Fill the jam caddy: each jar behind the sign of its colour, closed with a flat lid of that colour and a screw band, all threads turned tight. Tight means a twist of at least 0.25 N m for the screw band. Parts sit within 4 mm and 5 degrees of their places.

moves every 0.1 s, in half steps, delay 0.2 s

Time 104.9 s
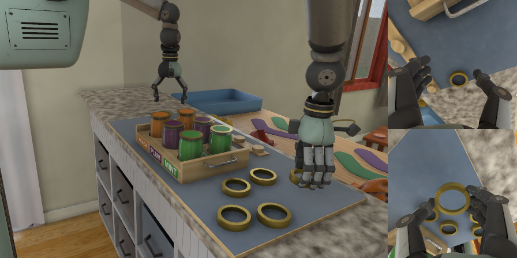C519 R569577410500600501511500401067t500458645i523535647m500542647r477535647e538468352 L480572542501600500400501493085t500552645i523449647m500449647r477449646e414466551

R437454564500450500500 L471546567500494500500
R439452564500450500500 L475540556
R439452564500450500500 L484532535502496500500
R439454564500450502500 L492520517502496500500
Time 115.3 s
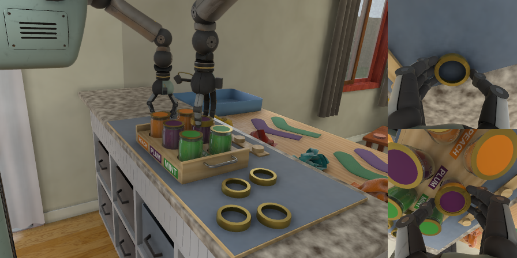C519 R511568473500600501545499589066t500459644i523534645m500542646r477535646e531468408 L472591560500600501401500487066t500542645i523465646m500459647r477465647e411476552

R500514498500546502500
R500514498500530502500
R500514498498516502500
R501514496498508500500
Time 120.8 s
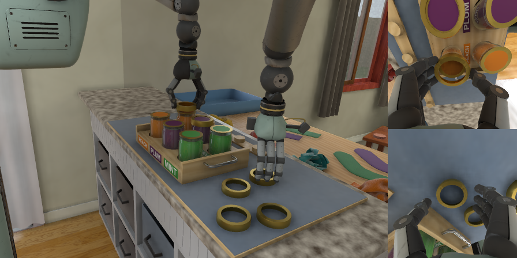C519 R552586428499600500495500400086t500447645i523551647m500551646r477550647e540470368 L499562494500600500406500466066t500542645i523465647m500459647r477465646e444460533

hold
hold
hold
hold
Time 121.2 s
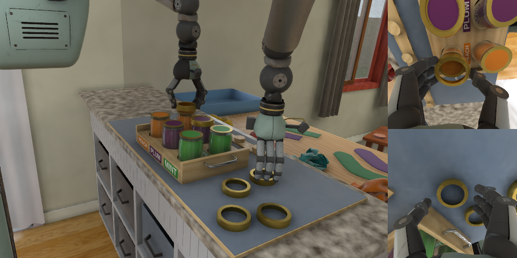C519 R552586428499600500495500400086t500447645i523551647m500551646r477550647e540470368 L499562494500600500406500466066t500542645i523465647m500459647r477465646e444460534

hold
L498500500
L499504496
L499508494
L499508496
L498508500
L498510502
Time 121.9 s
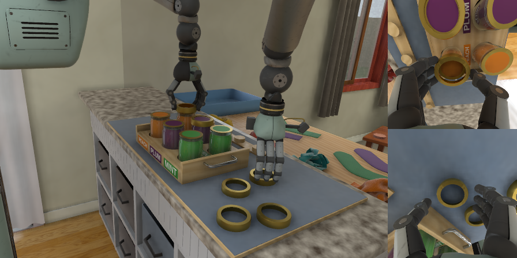C519 R552586428499600500495500400086t500447645i523551647m500551646r477550647e540470368 L499564493500600500406500466066t500542645i523465647m500459647r477465646e445461533

L498512502
L498510500
L498508500500508500500
L496504499500546500500
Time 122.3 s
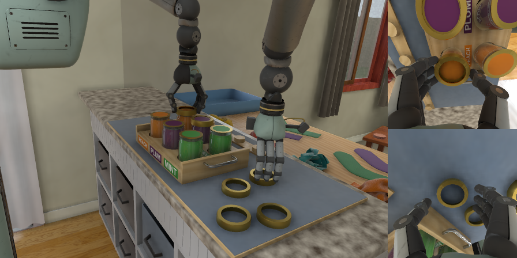C519 R552586428499600500495500400086t500447645i523551647m500551646r477550647e540470368 L499567494500600500406500466066t500542645i523465647m500459647r477465646e445463533

L496504499500588500500e506482491
L496504499500608500500
L496504499500612500500e507474487
L496504499500614500500
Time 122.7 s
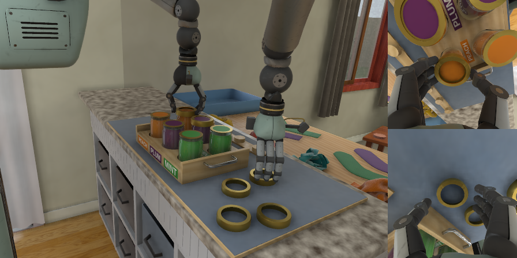C519 R552586428499600500495500400086t500447645i523551647m500551646r477550647e540470368 L499567494500600501402500519065t500542645i523465647m500459647r477465646e446460532

L494504499500614502500
L494504501500614502500e510476484
L494504501500612500500
L494504501500612500500e511476480
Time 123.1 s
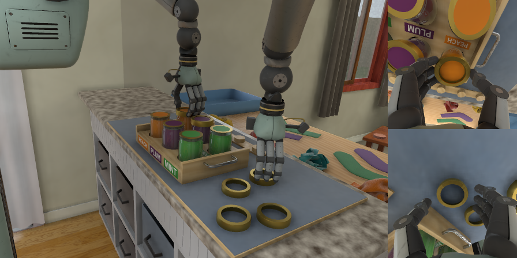C519 R552586428499600500495500400086t500447645i523551647m500551646r477550647e540470368 L500567494500600500449500586065t500542645i523465647m500459647r477465646e447454529

L496504501500614500500e506494491
L496504501500614500500
L496504501500612500500e504508499
L496504501500612500500e504508499
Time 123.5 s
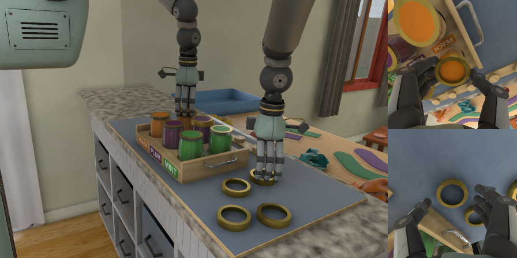C519 R552586428499600500495500400086t500447645i523551647m500551646r477550647e540470368 L500567494501600500519500598065t500542645i523465647m500459647r477465646e448451527

R498498502 L496504501500614500500e504510499
L496504499500614500500
L496504499500614500500e504508499
L498504500500612500500
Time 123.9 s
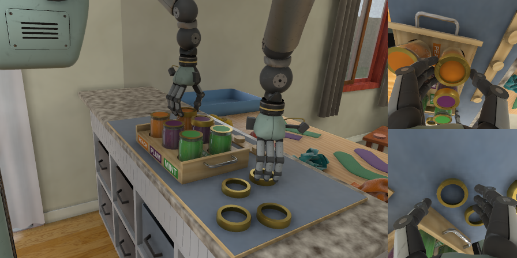C519 R552586428499600500495500400086t500447645i523551647m500551646r477550647e540470368 L500567494500600500590500543065t500542645i523465647m500459647r477465646e448450526

L498504500500612500500e504508499
L496504499500614500500
L496504499500614500500e502508502
L498504500500612500500
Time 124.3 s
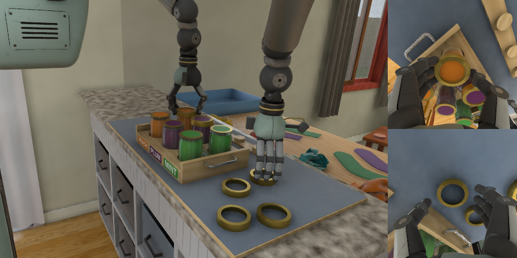C519 R552586428499600500495500400086t500447645i523551647m500551646r477550647e540470368 L500567494500600500593500462065t500542645i523465647m500459647r477465646e448450526

L498504500500612500500e502508502
L497504497500614500500
R498498500 L497504497498612500500e502506500
L497504497498614500500
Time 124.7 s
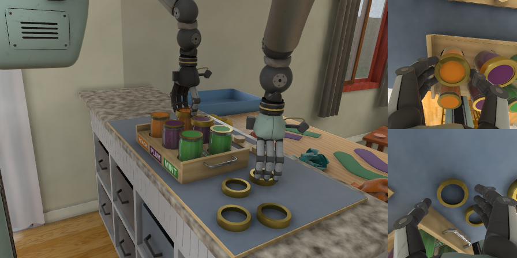C519 R552586428499600500495500400086t500447645i523551647m500551646r477550647e540470369 L500568494500600501544501410065t500542645i523465647m500459647r477465646e449450526

L497504497500606500500
L495504497500568500500
hold
hold
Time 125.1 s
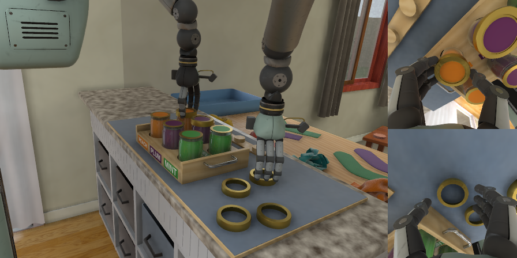C519 R552586428499600500495500400086t500447645i523551647m500551646r477550647e540470368 L500568494501600501466501406065t500542645i523465647m500459647r477465646e449448524

L496504499500502500500
hold
hold
R500516500500500498500t500501500i500499500m500498500r500498500 L496502499t500484498i500507499m500511499r500508498
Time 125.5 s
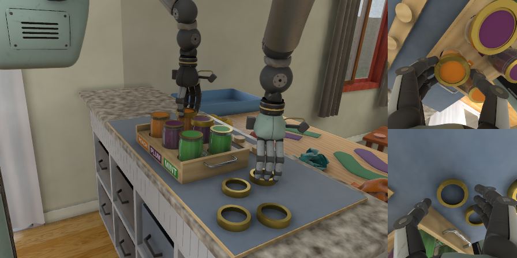C519 R552586428499600500495500400086t500447645i523551647m500551646r477550647e540470368 L500568494501600501464501407065t500542645i523465647m500459647r477465646e449448524

R502530500t500505500i500495500m500494500r500495500e502536502 L494500499t500495500i500502500m500504500r500503500e502502498
R500528500t500508500i500492500m500491500r500491500 Lt500501500i500499500m500499500r500499500e502504500
R498514498t500511500i500489500m500489500r500489500 L496500499
R496504499i500489500m500489500r500489500 L496492499t500501500i500499500
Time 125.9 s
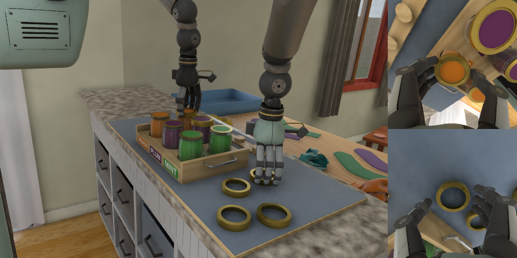C519 R552590428500600500495500400081t500449645i523549647m500548646r477547647e540473369 L500568494501600501464501407067t500543645i523464647m500458647r477464646e449448524

Rt500507500i500488500m500488500r500489500 L496484499500492500500m500499500r500499500
Rt500495500i500498500m500499500r500501500 L496486499500456500500t500503500i500497500m500497500r500497500
Rt500503500i500500499m500497500r500499500 L498494500500416500500t500506500i500491500m500493500r500491500
Rt500513498i500497499m500494499r500496499 L498498500500396500500i500489500m500492500r500490500
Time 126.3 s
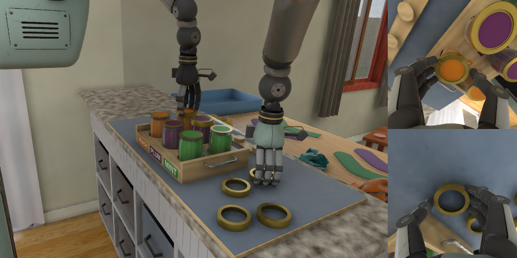C519 R552591428500600500495500400068t500455645i523536647m500540647r477535647e540475368 L500566493500600501470501404070t500544645i523462647m500456647r477463646e449447524

Rt500520498i500493499m500491499r500492499 L498498500500392500500t500503500i500492500m500496500
Rt500517498m500490499 L498498500500390500500i500497500m500501500
Rt500520497i500489499m500484498r500488498 L498498500500400498500m500503500
L498500500500438498500
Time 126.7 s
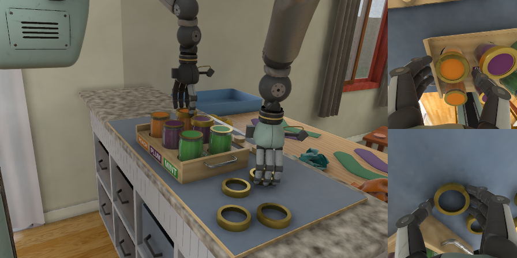C519 R552591428500600500495500400067t500457645i523535646m500541647r477535646e540475369 L499565493500600500545500411082t500549645i523452647m500449647r477453646e447452528

L496500499500478500500
Rt500520497i500491499
hold
L498500500t500499500i500501500m500501500r500502500
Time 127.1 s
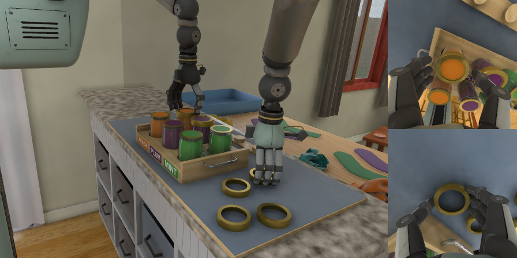C519 R552591428500600500495500400066t500457645i523534646m500540647r477534646e540475369 L499566493500600500575500434079t500549645i523452647m500452647r477453646e446456530

L498506500t500495500i500505500m500505500r500506500
L498510500t500492500i500508500m500508500r500509500
L498508500t500489500i500511500m500510500r500511500
Lt500496500i500511500m500511500r500511500
Lt500501500i500506500m500500499r500501500
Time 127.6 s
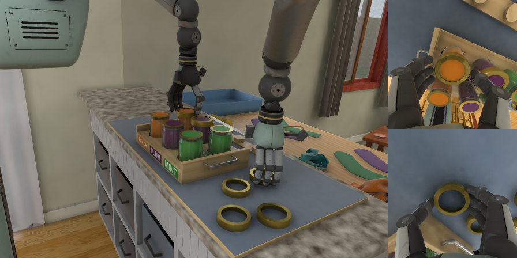C519 R552591428500600500495500400066t500457645i523534646m500540647r477534646e540475369 L499567493500600500575500434072t500545645i523456647m500456647r477458646e447457530

Lt500489499m500506500r500502500
Lt500475496i500506499m500511499r500507499
L498500500500502500500t500467492i500512497m500517498r500514497
L498510502500510500500i500513497e505500495
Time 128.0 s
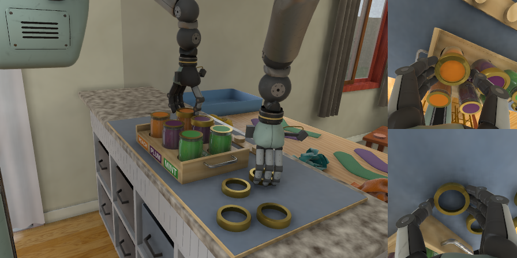C519 R552591428500600500495500400066t500457645i523534646m500540646r477534646e540475369 L500567493500600500575500434066t500542645i523463647m500457647r477464646e447457530

L500518502500526500500t500468492i500517497m500522497r500517497
L500520502500558500500t500469492r500516497
L497518503498588500500t500469492m500521498
L497518503498602500500
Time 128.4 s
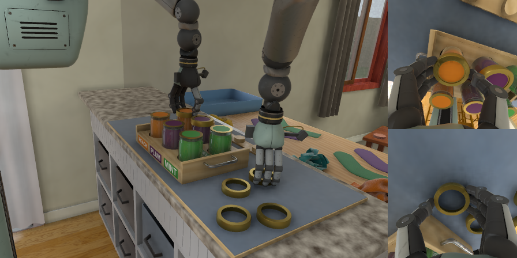C519 R552591428500600500495500400066t500457645i523534646m500540647r477534646e540475369 L500568493500600501564501423065t500540644i523463646m500457646r477465646e448456529

L498518502498604500500e510482482
L498518502498604500500
L498518502498602500500
L498518502498588500500
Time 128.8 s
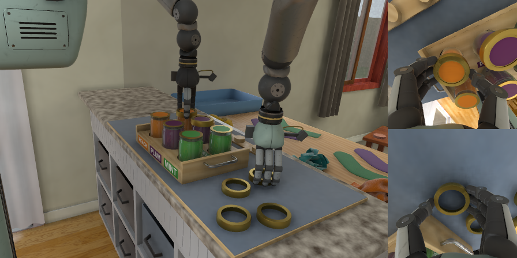C519 R552591428500600500495500400066t500457645i523534646m500540647r477534646e540475369 L500568493501600501486501401065t500540644i523463646m500457646r477465646e449450525

L498518500498566502500
L497518497498546502500
L497516495498530502500
L497516495498518502500
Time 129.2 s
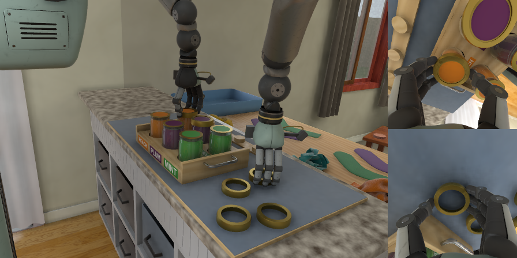C519 R552591428500600500495500400066t500457645i523534646m500540647r477534646e540475369 L500568494501600501441502419065t500540644i523463646m500457646r477466645e450446523

hold
hold
hold
R500490500 L495510495t500484497i500508499m500510499r500508499
R500476500 L495504497t500499500i500501500m500500501r500501500
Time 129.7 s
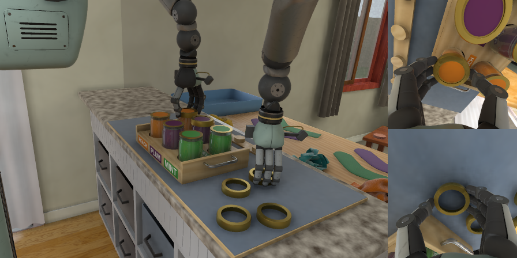C519 R552591428500600500495500400066t500457645i523534646m500540647r477534646e540475369 L500568494501600501436502423065t500540644i523463646m500457646r477466645e450446522

R498458502 L495502497t500501500i500499500m500499500r500499500
R491440502 L495500495
R489426506 L495496495t500501500
R488416508500496500500 L495492497i500499500m500499500r500499500
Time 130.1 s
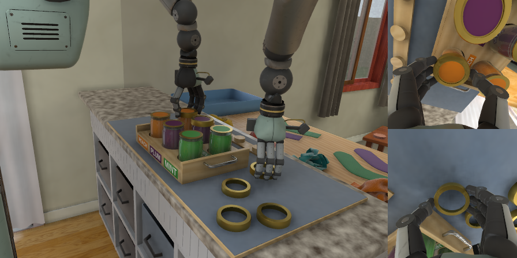C519 R552583428500600500495500400066t500457645i523534646m500540647r477534646e540471366 L500568494500600501435501424069t500542644i523461646m500455647r477463646e450446522

R486416509500478500500 L496482499t500505500i500495500m500496500r500496500
R479418514500458500500 L498470502t500509500i500490500m500491500r500488501
R466430525500438500500e493452523 L504452511500492500500t500510500i500486500m500490500r500483500
R455444537500422500500e492454537 L511438525500484500500t500507500i500492500m500494500r500489500
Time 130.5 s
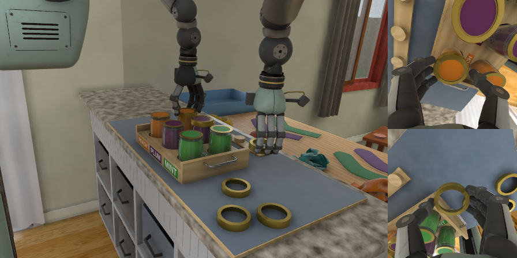C519 R549565431500600501511501401066t500457645i523534646m500540647r477534646e539461364 L500565494500600500435500424077t500546645i523456646m500451647r477458646e449443523

R445464547498414500500 L525444553500478500500i500497500m500499500r500496500
R437480552498412500500 L539462576500472500500i500501500m500502500
R435492555500412500500 L548486588500468500500
R437502554500412502500 L548508588500468500500m500503500r500501500
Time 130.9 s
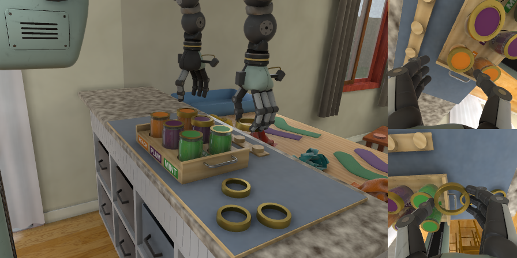C519 R538557440501600500567500426066t500457645i523534646m500540647r477534646e537453373 L505553504500600500448500415088t500552645i523448646m500446647r477448646e444439524

R445514545500412502500 L544516579500468500500
R456526533502414500500e490498553 L536516567502470500500
R471526518502430500500 L523512544502476498500
R486516509502448500500 L513506523502482498500
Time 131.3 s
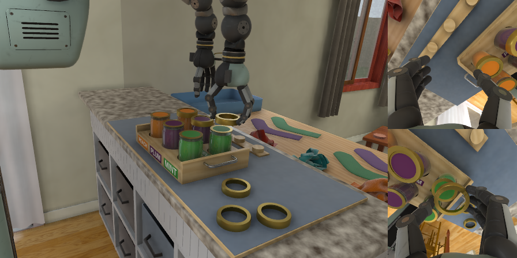C519 R526560450500600500599500483066t500457645i523534646m500540647r477534646e535451385 L515556522500600500470500405086t500553645i523449646m500448647r477449646e448446525

R493508503500472500500 L504502511500488498500
R496502499500490500500
hold
Ri500490498m500484498
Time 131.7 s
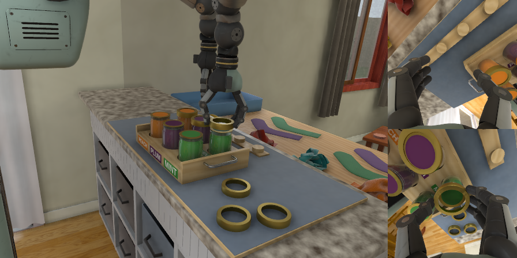C519 R525562452500600500600500508066t500457645i523534646m500540647r477534646e534451388 L517557525500600500479500402086t500553645i523449646m500449647r477449646e448448525

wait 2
L498498498
R498500498
L498498498
hold
R498498498
hold
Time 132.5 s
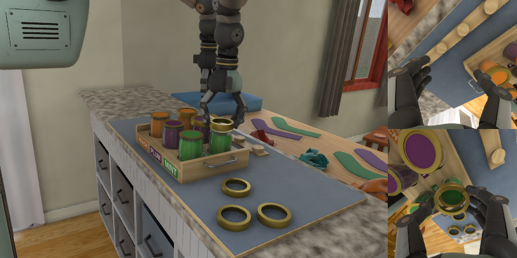C519 R525563452499600501600500508066t500457645i523534646m500540647r477534646e534451388 L517557525501600500478500402086t500553645i523449646m500449647r477449646e448448525

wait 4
R498500500
R500506500
R500510500500500498500
R498510500
R496510499
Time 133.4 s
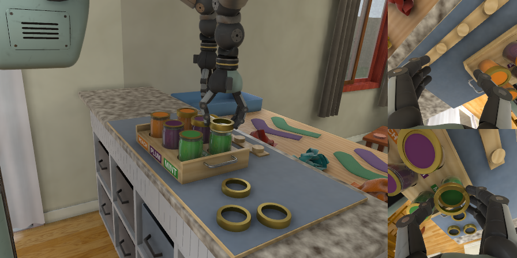C519 R525564452500600501600500508066t500457645i523534646m500540647r477534646e535452388 L517557525501600500478500402086t500553645i523449646m500449647r477449646e448448525

R498510500
R498510500
R498510498
R498508498500514500500
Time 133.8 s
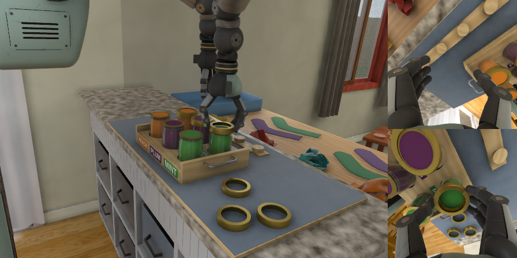C519 R525566452500600501600500508066t500457645i523534646m500540647r477534646e535453389 L517557525501600500478500402086t500553645i523449646m500449647r477449646e448448525

R498508498500556500500
R498506498500594502500
R498506498500610502500
R498508498500612502500
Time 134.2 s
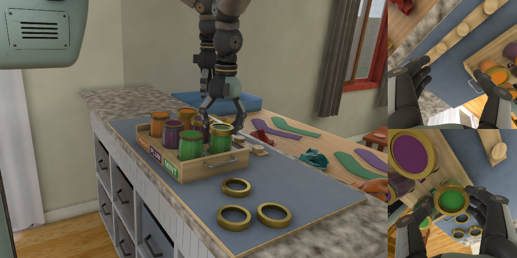C519 R525567452501600501598499481066t500456645i523533646m500540646r477534646e536456388 L517557525501600500478500402086t500553645i523449646m500449647r477449646e448448525

R497506497500612500500i500492499r500490499e504524499
R496506499500612500500
R496506499500614500500
R496506499502612500500
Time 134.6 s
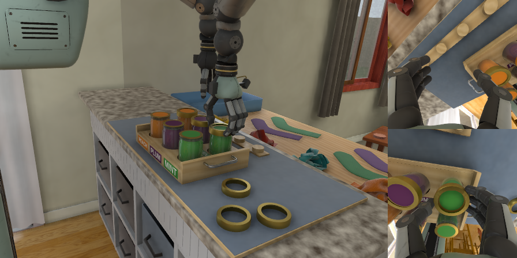C519 R525567451501600500552500415066t500456645i523533646m500540646r477534646e537461387 L517557525501600500478500402086t500553645i523449646m500449647r477449646e448448525

R496506499502614500500
R496506499502614500500e502524498
R496506501500612500500e502504502
R498506502500612500500e499504506
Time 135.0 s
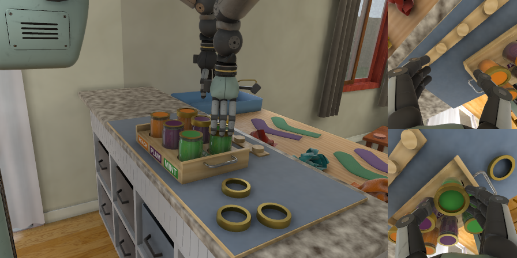C519 R525567451500600500471500404066t500456645i523533646m500540646r477534646e538466385 L517557525501600500478500402086t500553645i523449646m500449647r477449646e448448525

R498506502502614500500e500506502 L498500500
R498506502502614500500e500502502
R498506502500612500500
R498506502500612498500e502512500
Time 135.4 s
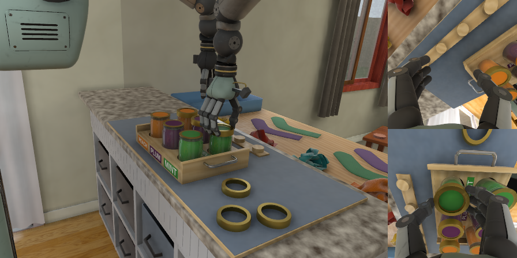C519 R524567451499600500410499456066t500457645i523533646m500540646r477534646e538465385 L517557525501600500478500402086t500553645i523449646m500449647r477449646e449448525

R500506502500612498500e499500506
R500506502500614498500
R500506502500614500500e499502506
R500506500500612500500
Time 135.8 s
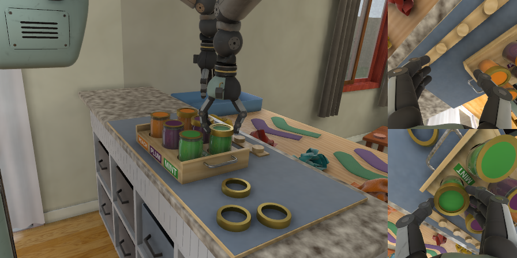C519 R524567452499600500407499537066t500456645i523533646m500540646r477534646e538467385 L517557525501600500478500402086t500553645i523449646m500449647r477449646e449448525

R500506500500612498500e502514500
R500506500500614498500e499502506
R502506500500614500500e499500506
R502506500498612500500e501510504
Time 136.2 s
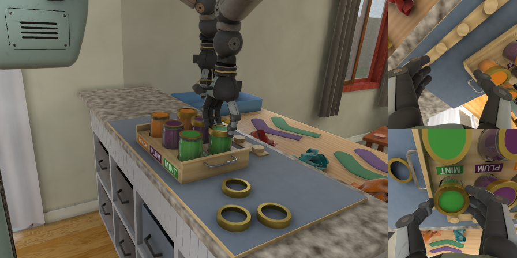C519 R524568452500600501466499594066t500456645i523533646m500540646r477534646e538466385 L517557525501600500478500402086t500553645i523449646m500449647r477449646e449448525

R500506500498614500500e498500510
R500506498500600500500
R500506498500558500500
hold
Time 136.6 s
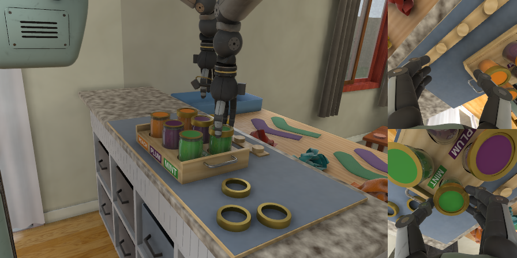C519 R525568452500600501545499589066t500456645i523533646m500539646r477533646e538467385 L517557525501600500478500402086t500553645i523449646m500449647r477449646e449448525

hold
R500502498t500519498i500493499m500487499r500492499
R500500498t500509500i500497500m500494500r500496500
Rt500499500i500500501m500500501r500500501
R498498498i500501500m500501500r500501500
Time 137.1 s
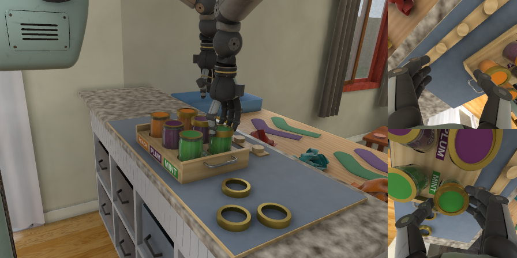C519 R525568452500600501559499581066t500456645i523533646m500539646r477534646e538467385 L517557525501600500478500402086t500553645i523449646m500449647r477449646e448448525

R498492498
R498484498500494500500t500500499i500501500m500501500r500501500
R498486500500456500500t500499500i500502500m500502500r500502500e496480509
R498492500500414500500t500495500i500507500m500505500r500506500e496476509
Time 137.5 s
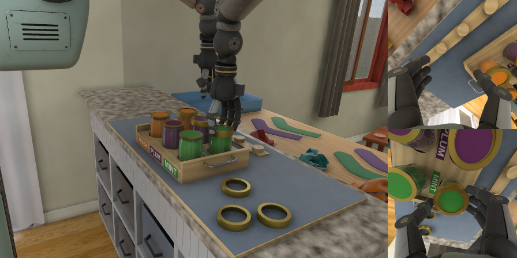C519 R525567452500600501558499581070t500454645i523535646m500541647r477535647e538466384 L517557525501600500478500402086t500553645i523449646m500449647r477449646e448448525

R498498500500394500500t500493500i500512500m500506500r500511500e496480509
R498500500500392500500t500495500i500511500r500510500
R498498500500392500500t500499500r500507500e493476513
R498498498500400500500t500501500
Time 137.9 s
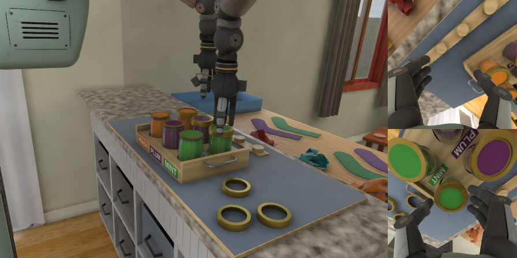C519 R525566452500600501500499600079t500449645i523543646m500546647r477543647e537462386 L517557525501600500478500402086t500553645i523449646m500449647r477449646e448448525

R497498497500438500500t500502500
R496498499500478500500t500502500
hold
hold
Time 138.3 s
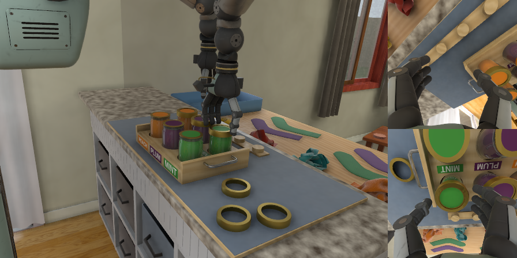C519 R525566452499600501445499583080t500449645i523547646m500547647r477547647e536458387 L517557525501600500478500402086t500553645i523449646m500449647r477449646e448448525

R498506498t500502500i500498500m500498500r500499500
R498512498t500506500i500494500m500495500r500495500
R498510498t500509500i500491500m500492500r500492500
Rt500511500i500489500m500490500r500489500
